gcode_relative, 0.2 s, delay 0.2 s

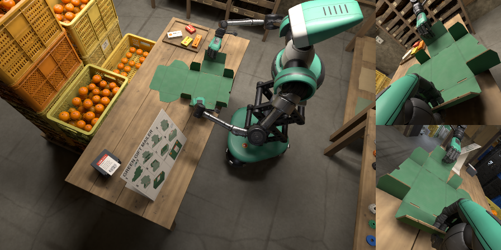R 472 -212 79, 2 12 -99, 19 97 13, 7, tips 16 39 121, 21 59 123, 4 63 124, -12 61 122, -28 63 110. L 477 226 78, 2 -13 -99, -17 98 -14, 8, tips 15 -38 122, 21 -60 123, 5 -62 124, -13 -61 122, -28 -63 109. Base. Camera 380 1030 1409, 10 -45 -89, -97 -24 1

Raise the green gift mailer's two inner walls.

T1 G91 G1 X0.6 Y17.8 Z15.8 A-2.5 B0.7 C0.0 S0.0
T1 M100 (thumb) 0.4 1.2 0.3
T1 M100 (index) 0.0 -1.4 0.1
T1 M100 (ring) 0.0 -1.0 -0.8
T2 G91 G1 X-0.3 Y-18.7 Z15.2 A2.5 B0.2 C0.0 S0.0
T2 M100 (thumb) 0.2 -1.3 0.1
T2 M100 (index) 0.0 2.9 0.0
T2 M100 (middle) 0.0 2.9 0.1
T2 M100 (ring) 0.0 2.1 0.1
T2 M100 (little) -0.1 1.3 0.0
